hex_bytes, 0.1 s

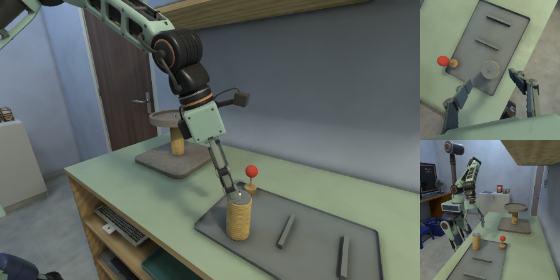R 39 233 371, 34 94 3, 7 0 -100, 100. Base. Camera 1232, 0 35 94, 100 1 0

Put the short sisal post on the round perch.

7FD8098D9800800800516800800800
